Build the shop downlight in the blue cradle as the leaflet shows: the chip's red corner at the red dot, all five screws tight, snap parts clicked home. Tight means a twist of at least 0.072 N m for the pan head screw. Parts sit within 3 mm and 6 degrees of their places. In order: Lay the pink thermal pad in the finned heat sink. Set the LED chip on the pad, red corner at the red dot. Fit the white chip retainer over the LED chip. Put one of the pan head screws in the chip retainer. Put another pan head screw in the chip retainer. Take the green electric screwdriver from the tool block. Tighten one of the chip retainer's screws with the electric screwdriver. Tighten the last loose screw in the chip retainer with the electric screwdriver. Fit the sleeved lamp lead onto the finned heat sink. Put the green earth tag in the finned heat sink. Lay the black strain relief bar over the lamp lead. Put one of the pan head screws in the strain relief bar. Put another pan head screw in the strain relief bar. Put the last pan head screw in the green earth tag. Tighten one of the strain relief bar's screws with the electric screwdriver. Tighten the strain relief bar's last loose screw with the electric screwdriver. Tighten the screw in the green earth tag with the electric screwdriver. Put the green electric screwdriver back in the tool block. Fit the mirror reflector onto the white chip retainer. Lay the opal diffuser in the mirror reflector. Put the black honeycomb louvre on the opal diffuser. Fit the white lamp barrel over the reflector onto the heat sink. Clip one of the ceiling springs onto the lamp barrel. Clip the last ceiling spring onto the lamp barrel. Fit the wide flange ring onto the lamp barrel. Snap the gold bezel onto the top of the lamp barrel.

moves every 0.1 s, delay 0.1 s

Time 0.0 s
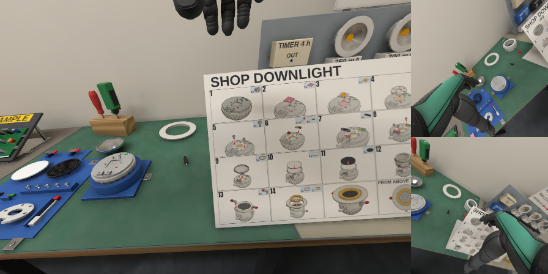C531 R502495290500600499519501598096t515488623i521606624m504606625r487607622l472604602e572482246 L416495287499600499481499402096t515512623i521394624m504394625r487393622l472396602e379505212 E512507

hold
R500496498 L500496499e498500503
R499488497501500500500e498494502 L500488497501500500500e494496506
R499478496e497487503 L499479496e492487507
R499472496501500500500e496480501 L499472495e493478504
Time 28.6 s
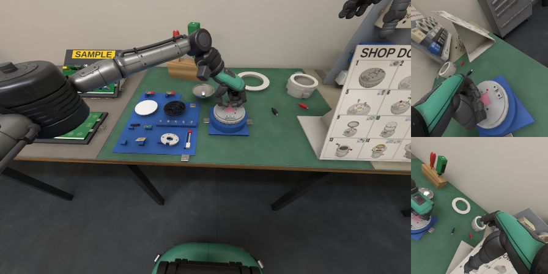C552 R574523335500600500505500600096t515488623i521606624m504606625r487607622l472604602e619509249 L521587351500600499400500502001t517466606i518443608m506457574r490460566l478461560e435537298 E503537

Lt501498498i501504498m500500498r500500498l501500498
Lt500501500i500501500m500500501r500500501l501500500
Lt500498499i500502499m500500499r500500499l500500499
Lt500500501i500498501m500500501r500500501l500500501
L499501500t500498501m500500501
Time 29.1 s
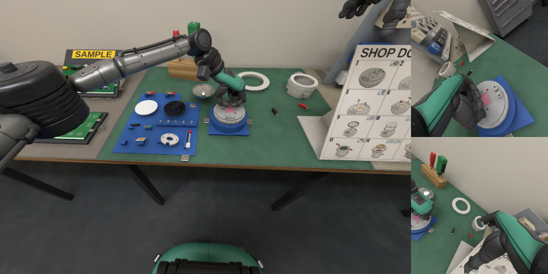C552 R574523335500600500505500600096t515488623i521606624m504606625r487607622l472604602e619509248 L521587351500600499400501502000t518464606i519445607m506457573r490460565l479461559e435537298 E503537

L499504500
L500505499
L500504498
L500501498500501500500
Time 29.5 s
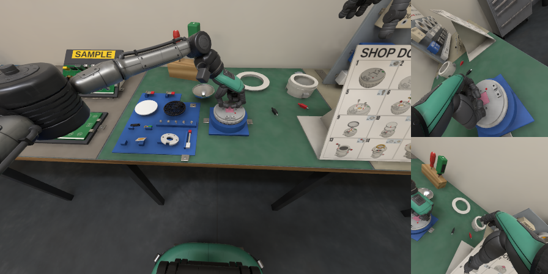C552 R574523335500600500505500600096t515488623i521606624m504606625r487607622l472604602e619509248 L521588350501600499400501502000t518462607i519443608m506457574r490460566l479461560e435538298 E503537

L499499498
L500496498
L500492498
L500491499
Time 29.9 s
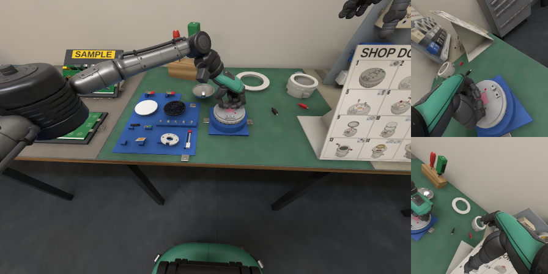C552 R574523335500600500505500600096t515488623i521606624m504606625r487607622l472604602e619509248 L521587350501600499400501503000t518462607i519443608m506457574r490460566l479461560e435537298 E503537

hold
hold
hold
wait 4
L500487500
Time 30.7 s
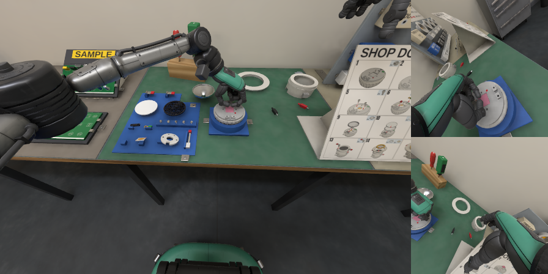C552 R574523335500600500505500600096t515488623i521606624m504606625r487607622l472604602e619509249 L521586350500600499400500503000t518462607i519443608m506457574r490460566l479461560e435537298 E503537

L500477500
L501483501
L501502502
L501517502
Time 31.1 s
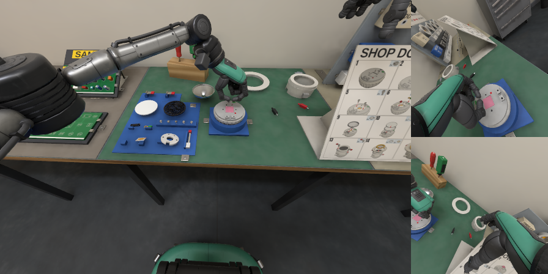C552 R574523336500600500505500600096t515488623i521606624m504606625r487607622l472604602e619509249 L521581350500600499400501503000t518462607i519443608m506457574r490460566l479461560e435535298 E503537

L500521502
L499515500
L499505500
hold
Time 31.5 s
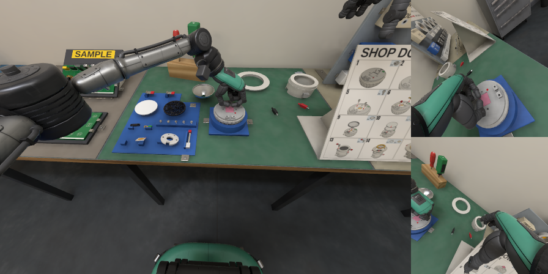C552 R574523335500600500505500600096t515488623i521606624m504606625r487607622l472604602e619509248 L521587350501600499400501503000t518462607i519443608m506457574r490460566l479461560e436538298 E503537

hold
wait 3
L500502500
L501505500
L501505499
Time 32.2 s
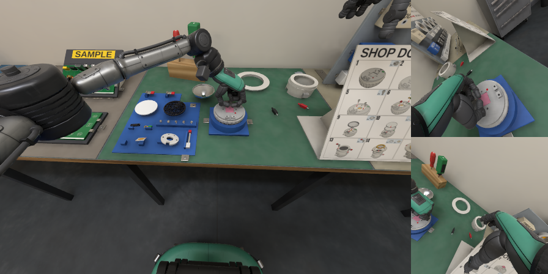C552 R574523335500600500505500600096t515488623i521606624m504606625r487607622l472604602e619509249 L521587351500600499400501503000t518462607i519443608m506457574r490460566l479461560e436538298 E503537

L500502498
L499500498500499501500
L499498498t500501500e498495500
L500494498500500500500i499500500e499493500
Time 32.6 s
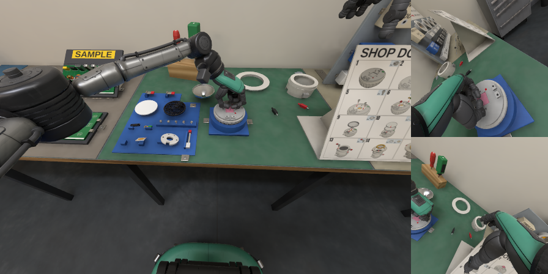C552 R574523335500600500505500600096t515488623i521606624m504606625r487607622l472604602e619509249 L521589350500600499400500502000t518462606i519443608m506457574r490460566l479461560e435538298 E503537

L500491499
hold
hold
hold
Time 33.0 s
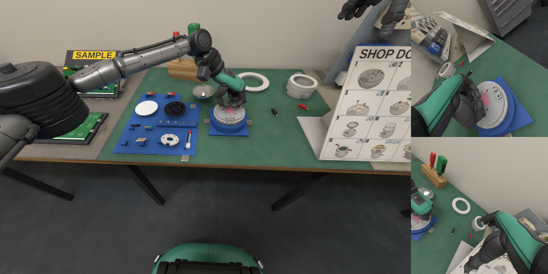C552 R574523336500600500505500600096t515488623i521606624m504606625r487607622l472604602e619509249 L521587350500600499400500502000t518463606i518443608m506457574r490460566l479461560e435537298 E503537

L500499500
hold
hold
hold
L500487500
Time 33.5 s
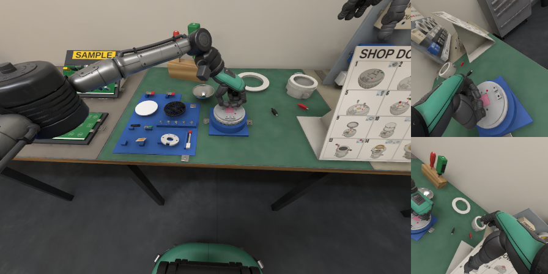C552 R574523336500600500505500600096t515488623i521606624m504606625r487607622l472604602e619509249 L521587350500600499400500502000t518463606i518443608m506457574r490460566l479461560e435537298 E503537

L500478500
L500484501
L500501501
L501515502
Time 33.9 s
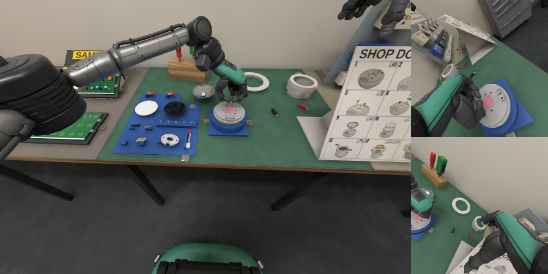C552 R574523336500600500505500600096t515488623i521606624m504606625r487607622l472604602e619509249 L521581351500600499400500503000t518463606i518443608m506457574r490460566l479461560e435535298 E503537

L500520501
L500515500
hold
hold
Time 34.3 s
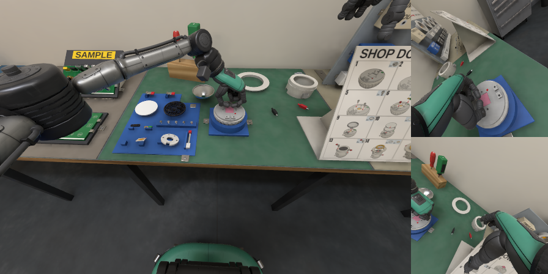C552 R574523336500600500505500600096t515488623i521606624m504606625r487607622l472604602e619509248 L521587351500600499400500503000t518463606i518443608m506457574r490460566l479461560e436538298 E503537

hold
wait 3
L499502500
L499505500
L499506499
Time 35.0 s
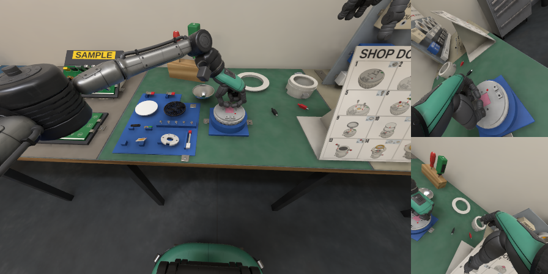C552 R574523336500600500505500600096t515488623i521606624m504606625r487607622l472604602e619509249 L521588351500600499400500503000t518463606i518443608m506457574r490460566l479461560e436539298 E503537

hold
L500500498
L500499497
L500495498
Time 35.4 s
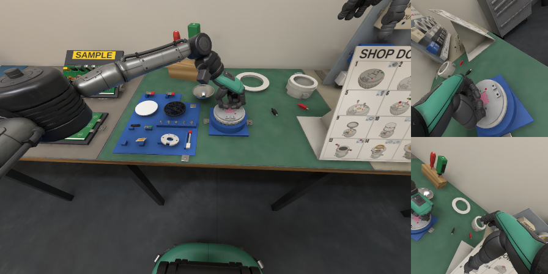C552 R574523336500600500505500600096t515488623i521606624m504606625r487607622l472604602e619509249 L521589350500600499400500502000t518463606i519444608m506457574r490460566l479461560e435539298 E503537

L500491499
L500492500
hold
L500499500
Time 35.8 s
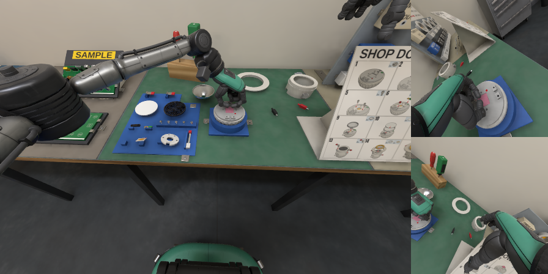C552 R574523336500600500505500600096t515488623i521606624m504606625r487607622l472604602e619509249 L521587350500600499400500502000t518463606i518443608m506457574r490460566l479461560e435538298 E503537

hold
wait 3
L500487499e500491501
L500477500e500486501
L500484501
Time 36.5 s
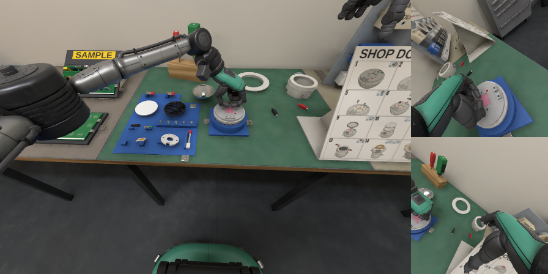C552 R574523336500600500505500600096t515488623i521606624m504606625r487607622l472604602e619509249 L521585350500600499400500503000t518463606i518443608m506457574r490460566l479461560e435537298 E503537

L500502502
L500516502
L500520501
L500515500
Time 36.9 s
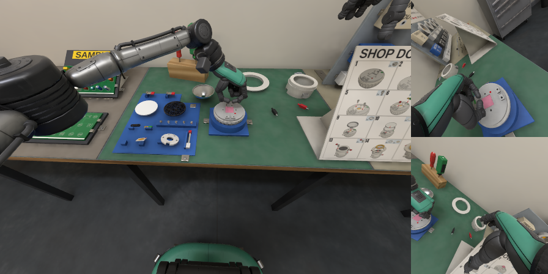C552 R574523336500600500505500600096t515488623i521606624m504606625r487607622l472604602e619509249 L521585351500600499400500503000t518463606i518443608m506457574r490460566l479461560e436537298 E503537

hold
hold
hold
hold
hold
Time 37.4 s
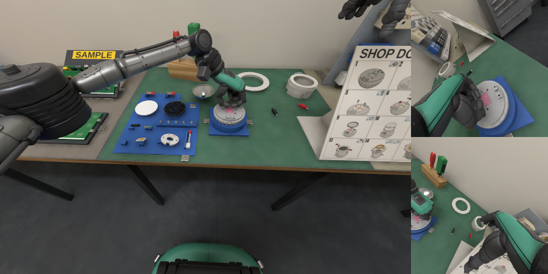C552 R574523336500600500505500600096t515488623i521606624m504606625r487607622l472604602e619509249 L521587351500600499400500503000t518463606i518443608m506457574r490460566l479461560e436538298 E503537

hold
L500502500
L500505500
L499506499
L499503498
L499500497
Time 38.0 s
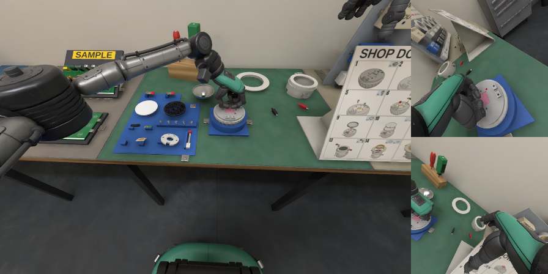C552 R574523336500600500505500600096t515488623i521606624m504606625r487607622l472604602e619509249 L521589351500600499400500503000t518463606i519444608m506457574r490460566l479461560e436539298 E503537

L500498497
L500495498
L500491499
L500492500
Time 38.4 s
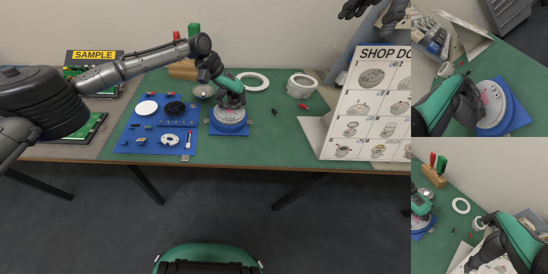C552 R574523336500600500505500600096t515488623i521606624m504606625r487607622l472604602e619509248 L521588350500600499400500502000t518463606i518443608m506457574r490460566l479461560e435538298 E503537

L500496500
hold
hold
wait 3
L500491500
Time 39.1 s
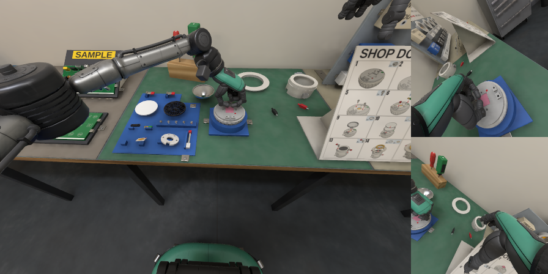C552 R574523336500600500505500600096t515488623i521606624m504606625r487607622l472604602e619509249 L521587350500600499400500502000t518463606i518443608m506457574r490460566l479461560e435538298 E503537

L500483500
L500479499
L500483499e501489501
hold
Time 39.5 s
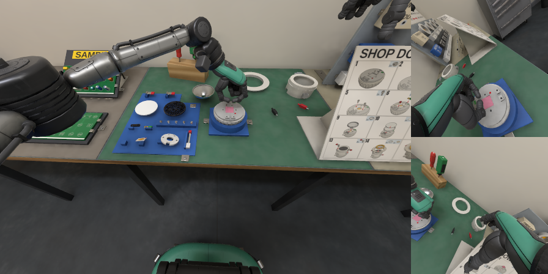C552 R574523336500600500505500600096t515488623i521606624m504606625r487607622l472604602e619509249 L521580350500600499400500502000t518463606i518443608m506457574r490460566l479461560e435535298 E503537

L500496500
hold
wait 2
Lt503498501i500497502m500500501
L500500500t523488502i497480510m499499515r500501505l500500501
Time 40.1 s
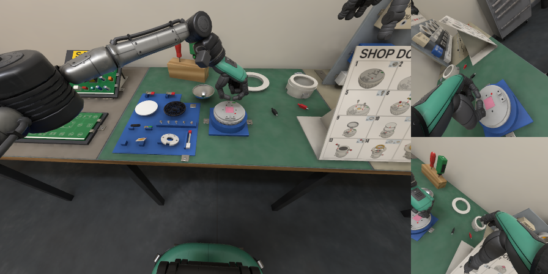C552 R574523336500600500505500600096t515488623i521606624m504606625r487607622l472604602e619509249 L521579350500600499400500502000t518463606i518443608m506457574r490460566l479461560e435534298 E503537

Lt540472495i499446509m497470546r499491535l500500514
Lt541458482i507425491m495417543r494449554l493478540
Lt522452470i509439480m498399512r493405531l483435536
Lt498458470i509469481m501426484r494412500l481423512
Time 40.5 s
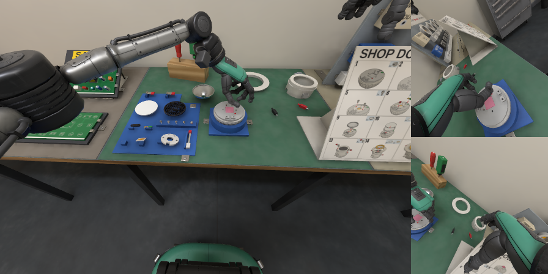C552 R574523336500600500505500600096t515488623i521606624m504606625r487607622l472604602e619509249 L521579350500600499400500502026t563430598i520376613m502402627r487432616l477452591e435534298 E503537

Lt487473481i504489490l487444489
Lt489488492i502498497m501494495
Lt496501504i502507507m500525515r501506504l499497497
Lt496511512i502519516m501580513r503554516l503523512
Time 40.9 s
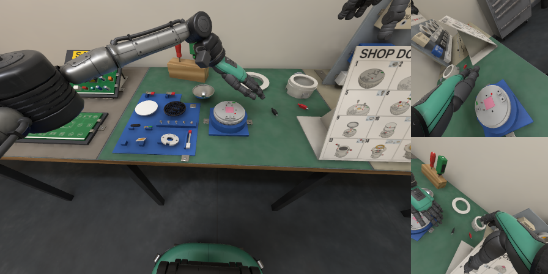C552 R574523336500600500505500600096t515488623i521606624m504606625r487607622l472604602e619509249 L521579350500600499400500502022t554397575i527360600m504358612r483364606l459383591e435534298 E503537

Lt489519517i502525518m501603472r506594490l513565506
Lt481521514m501575444r506585450l517576472
Lt483514508m500528450r503544443l512551452
Li500506503r501508467l507515460
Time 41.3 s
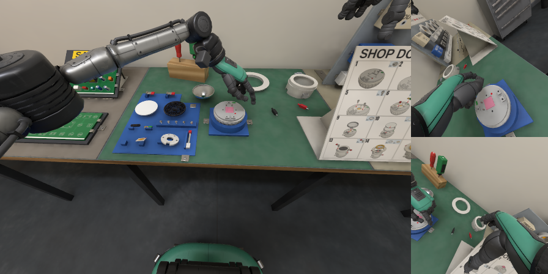C552 R574523336500600500505500600096t515488623i521606624m504606625r487607622l472604602e619509249 L521579350500600499400500502000t536418593i529384618m505461573r489464571l475463571e435534298 E503537

Lt497503502i500506503m500500493
Lt499502501i500505503m500499495r500499495l501499495
L495499502t500502500r500498496
L486497506500501500500
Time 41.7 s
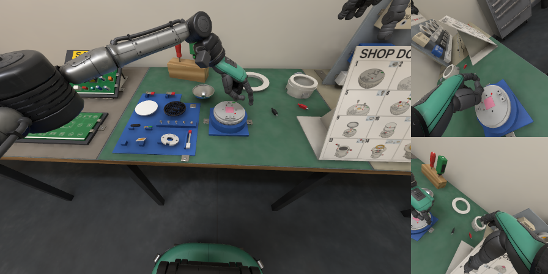C552 R574523336500600500505500600096t515488623i521606624m504606625r487607622l472604602e619509249 L520579350500600499400500503000t533421595i529390621m505460565r490463560l478463554e435534298 E503537

L473496513
L462498518500502500500r500500499
L464505518
L476514512
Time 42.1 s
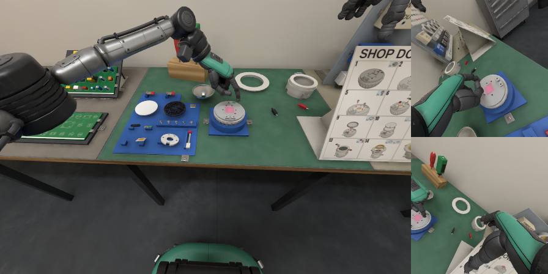C552 R574523336500600500505500600096t515488623i521606624m504606625r487607622l472604602e619509249 L508579356500600499400500505000t533422594i529390622m505460564r490462559l478462554e430535297 E503537

L490516505
L497509501
hold
hold
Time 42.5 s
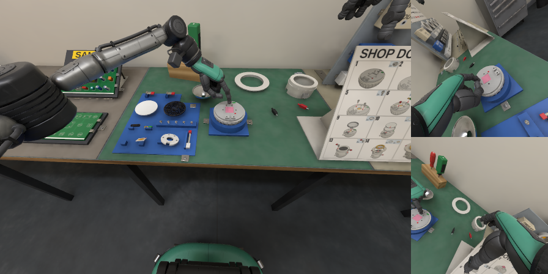C552 R574523336500600500505500600096t515488623i521606624m504606625r487607622l472604602e619509248 L505583358500600499400500505000t533422594i529390622m505460564r490462559l478462554e430537297 E503537

hold
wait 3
L500503500
L501507501e501500500
L501509500
